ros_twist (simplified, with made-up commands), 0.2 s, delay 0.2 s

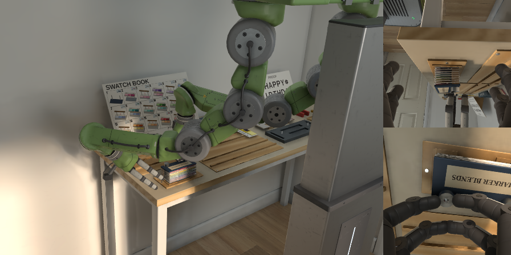R 453 137 51, 7 1 -100, -20 98 0, 13, tips 18 -15 130, 18 14 131, -18 5 129, -18 -5 129. L 409 311 60, 2 -71 -70, 100 3 0, 126, tips 18 72 147, 18 -72 147, -18 -71 147, -18 71 147. Base. Camera -591 863 711, 74 -55 -39, -58 -82 4

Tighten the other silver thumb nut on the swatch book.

right_twist: {linear: {x: -0.001, y: 0.006, z: 0.000}, angular: {x: 0.00, y: 0.00, z: 0.33}}
right_gripper: {position: 0.000}
right_thumb: {thumb_x: 0.000, thumb_y: 0.000, thumb_z: 0.000}
right_index: {index_x: 0.000, index_y: 0.000, index_z: 0.000}
right_middle: {middle_x: 0.000, middle_y: 0.000, middle_z: 0.000}
right_ring: {ring_x: 0.000, ring_y: 0.000, ring_z: 0.000}
left_twist: {linear: {x: 0.000, y: 0.000, z: 0.000}, angular: {x: 0.00, y: 0.00, z: 0.00}}
left_gripper: {position: 0.126}
left_thumb: {thumb_x: 0.000, thumb_y: 0.000, thumb_z: 0.000}
left_index: {index_x: 0.000, index_y: 0.000, index_z: 0.000}
left_middle: {middle_x: 0.000, middle_y: 0.000, middle_z: 0.000}
left_ring: {ring_x: 0.000, ring_y: 0.000, ring_z: 0.000}
cmd_vel: {linear: {x: 0.000, y: 0.000}, angular: {z: 0.00}}
